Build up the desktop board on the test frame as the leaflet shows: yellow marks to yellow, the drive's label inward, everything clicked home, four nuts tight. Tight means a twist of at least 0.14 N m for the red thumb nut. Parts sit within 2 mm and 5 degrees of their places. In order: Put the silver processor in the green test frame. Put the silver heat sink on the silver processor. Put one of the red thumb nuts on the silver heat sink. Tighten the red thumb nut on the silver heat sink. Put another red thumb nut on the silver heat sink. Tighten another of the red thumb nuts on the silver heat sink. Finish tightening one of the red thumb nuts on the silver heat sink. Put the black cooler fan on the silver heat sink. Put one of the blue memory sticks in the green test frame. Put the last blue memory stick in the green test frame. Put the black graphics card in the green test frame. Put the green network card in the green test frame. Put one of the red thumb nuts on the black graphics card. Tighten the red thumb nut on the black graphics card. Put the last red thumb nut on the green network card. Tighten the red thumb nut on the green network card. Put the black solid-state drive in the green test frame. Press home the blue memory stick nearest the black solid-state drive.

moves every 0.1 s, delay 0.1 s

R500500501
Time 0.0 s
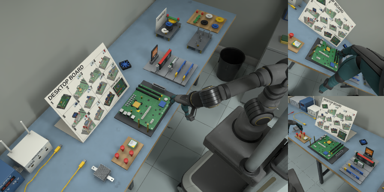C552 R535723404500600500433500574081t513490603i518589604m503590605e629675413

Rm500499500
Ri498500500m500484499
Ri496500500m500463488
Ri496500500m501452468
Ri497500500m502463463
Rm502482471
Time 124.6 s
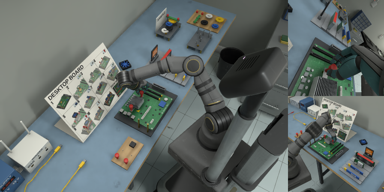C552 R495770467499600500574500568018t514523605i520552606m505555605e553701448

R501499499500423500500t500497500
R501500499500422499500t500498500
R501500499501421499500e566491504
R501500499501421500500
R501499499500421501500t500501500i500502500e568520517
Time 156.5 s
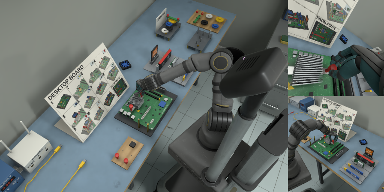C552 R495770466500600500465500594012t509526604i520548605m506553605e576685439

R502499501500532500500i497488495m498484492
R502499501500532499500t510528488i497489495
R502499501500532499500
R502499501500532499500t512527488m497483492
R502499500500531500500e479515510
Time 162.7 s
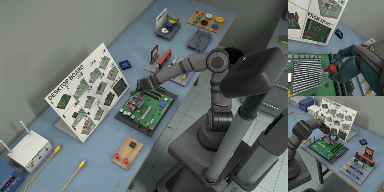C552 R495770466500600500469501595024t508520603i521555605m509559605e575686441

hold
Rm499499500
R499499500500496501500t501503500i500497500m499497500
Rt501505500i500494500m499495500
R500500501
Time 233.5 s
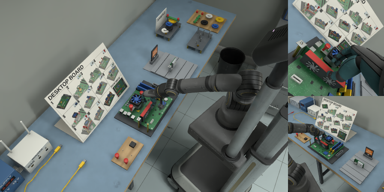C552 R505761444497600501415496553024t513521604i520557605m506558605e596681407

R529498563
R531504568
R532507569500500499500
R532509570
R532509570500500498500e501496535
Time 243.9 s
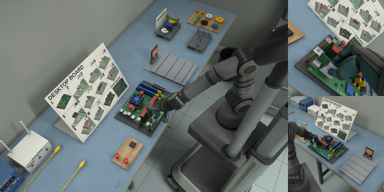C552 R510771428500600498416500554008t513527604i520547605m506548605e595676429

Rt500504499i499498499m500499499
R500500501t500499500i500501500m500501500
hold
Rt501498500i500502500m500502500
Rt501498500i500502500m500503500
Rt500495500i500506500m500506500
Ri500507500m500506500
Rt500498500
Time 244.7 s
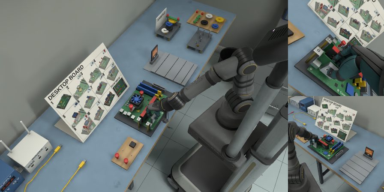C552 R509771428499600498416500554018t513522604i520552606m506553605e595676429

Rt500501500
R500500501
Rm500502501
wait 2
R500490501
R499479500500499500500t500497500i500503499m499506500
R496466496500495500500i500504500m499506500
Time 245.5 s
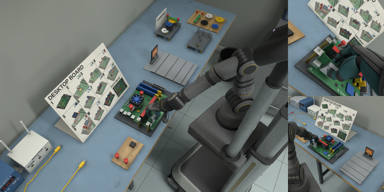C552 R510770428499600498416500554021t513522604i520556606m506556605e595676429

R490460489500488500500m500504500
R479468476500476500500m500501500
R467481463500464500500
R459494453500455500500m500499500
R455503449500451501500
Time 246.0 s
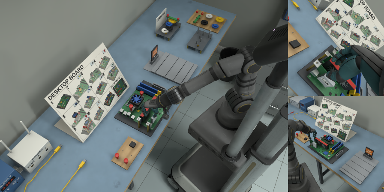C552 R504759422500600499407501536029t513519604i520560606m505561605e598675430

R453508448500449502500
R453513449500449502500
R453516449500450502500
R454517448499450501500e434538518
R454516448498450501500e431549517
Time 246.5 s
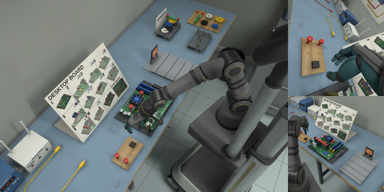C552 R487762402501600501404501471028t513519604i520560606m505560605e579681431

R455516449498451501500
R460515456498456501500
R467513464498463501500
R478509477498475501500
hold
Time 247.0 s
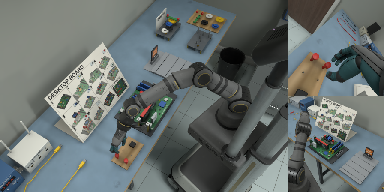C552 R470768383501600501439501421028t513519604i520560606m505560605e555702433

hold
hold
hold
hold
R501507501
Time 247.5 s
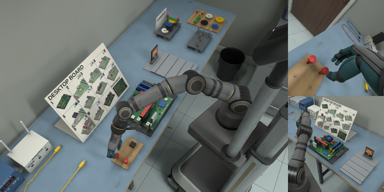C552 R467769380500600499449500414028t513519604i520560606m505560605e550710432

R501514501
R501520501
R501521501t500501501i500496500m500497500
R500518501t500504501i500494500m500495500
R501514501t500504500i500494500m500495500
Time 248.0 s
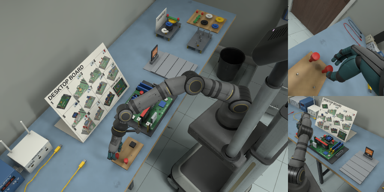C552 R467775380500600499449500414027t513519604i520558606m505559605e550711432

Rt500506500i500494500m500495500
R501504501t500505500i500494500m500495500
Rt500504500i500494500m500495500
Rt500501499i500498499m500499499
Rt500507498i499497499m500498499
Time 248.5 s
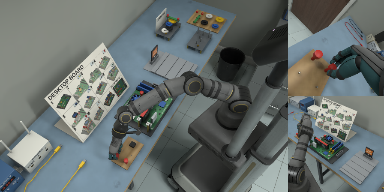C552 R467778380500600499448499414016t513523605i521551606m505552606e549712432

Rt501513496i499496498m500496498
R500500501t501516496i498494498m500494498
Rt501514496
R500498501i498493498m500493497
R501489501
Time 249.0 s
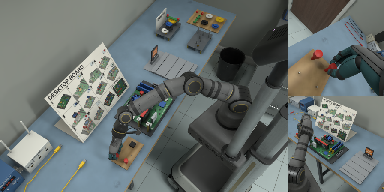C552 R467778380500600499448500414014t513526604i520551605m505553605e549712432

R502478503501497500500
R509467515500486500500
R517462530500473500500
R526463545500460500500
R532466555500450500500
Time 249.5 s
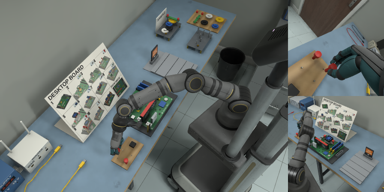C552 R470769385500600500463500407014t513526604i520551606m505553605e550710435

R536469561500445500500
R538470563499442500500
R539471565500441501500
R539474564500442501500
R535484558500447501500
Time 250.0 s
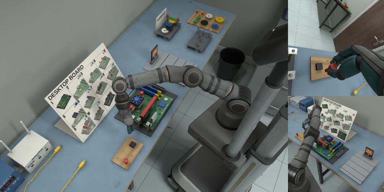C552 R483757407498600500534501406014t513526604i520551606m505553605e550712443

R530494548500456499500
R520500532500470498500
R512502518
hold
hold
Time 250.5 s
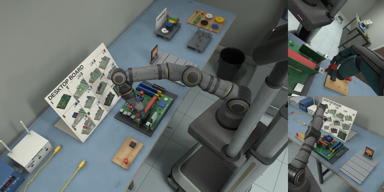C552 R492755421498600499573501431014t513526604i520551606m505553605e550714445

R501499502501499500500
R501499501
hold
hold
R501500501
R501501501500500499500
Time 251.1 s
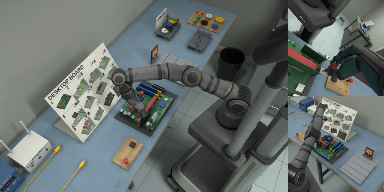C552 R492755422498600500574501432014t513526604i520551606m505553605e549714444

R501502502
R501503502500500498500
R501504501
R501505501
R500505500
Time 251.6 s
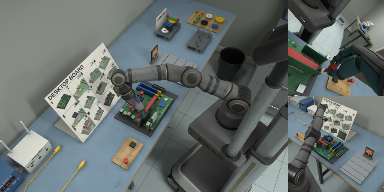C552 R493756422500600500574500432014t513526604i520551606m505553605e549715444

R499505501
hold
hold
hold
hold
R500500500500501501500i500494498m499495498
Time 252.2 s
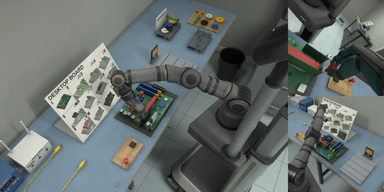C552 R492758422500600500574500432014t513525605i520551606m505552605e548716444

R499499501500506501500
R499499501500525501500t500512496
R499499501500547500500
R500499501500564500500t500511497
R500499501499574500500
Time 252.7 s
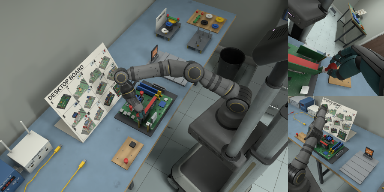C552 R492758422500600501552501415013t513526604i521551606m505552605e552711449

R501499501499578500500
R501499501499580500500m500496499
R500500501499580500500
R500500502500579500500
R500500502500575501500
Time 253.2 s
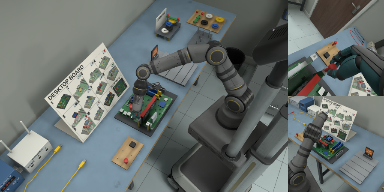C552 R492758422501600501455501411014t512524605i521550605m504551605e573690455

R501500503500571501500
R501500503500565501500
R500500502500559501500
R500499502500554502500
R500499501500553502500t503510497i498494498e507498466
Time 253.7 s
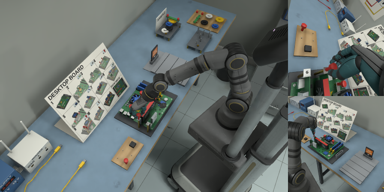C552 R492758422502600500402502481013t511526604i521551605m504553605e587678438

R500499502500555501500
R500499502501558501500
R499499502502564501500e482509469
R499499502503571501500
R499499502503576501500
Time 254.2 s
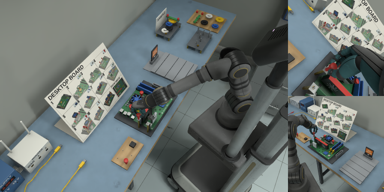C552 R492758422502600498415503553013t512526604i521552606m504553605e587679427

R500499502503578501500
R500499502503579500500
R501499502502576499500
R501499501502557499500
R501499501502534499500
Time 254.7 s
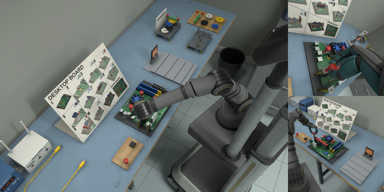C552 R492758422499600499501501600014t512525604i521550605m504552605e571689415

Rt504512497
R501499501501506499500t504510498m501497499
hold
Rt503510497
hold
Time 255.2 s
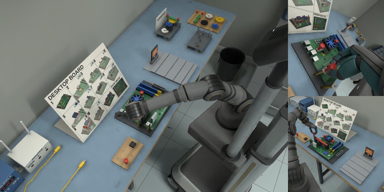C552 R492758422500600500522500598014t513525605i521551605m505552605e564696413

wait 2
Rt503511497m500496498
R501499502i498494498
hold
Rt502512497
hold
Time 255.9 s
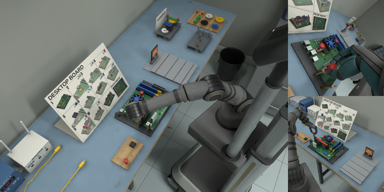C552 R492758422500600500522500598014t514525604i520551605m505552605e564696413

hold
R501499502500499500500t501507498i499497499m500498499
R501499502500494500500t500501500i500499500m500499500
R500499502500475500500t500499500i500501500m500501500
R500499502499453500500t500499500i500502500m500502500
R501499501499436500500t500499500i500503500m500503500
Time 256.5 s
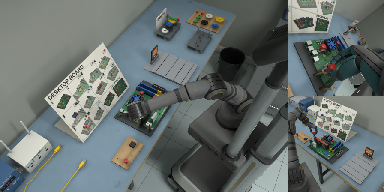C552 R492758423500600500510500600017t514522605i520551605m505552605e566694413

R501500500500427500500t500498500i500503500m500503500
R502500500500423500500t499497499i500504500m500504500
R502500500500422500500
R502499499500428501500
R502499499500435501500t500501500i500502500m500501500
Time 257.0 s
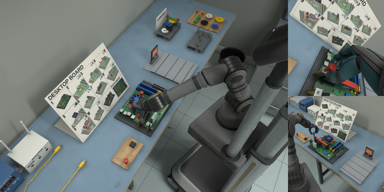C552 R492758423502600500424501565025t513519604i520556605m505557605e582681422

R501498500499441501500t500502500i500502500m500501500
R500498501499446501500
R499498503499450502500t499501500
R498497503499452502500
R498498503499448502500
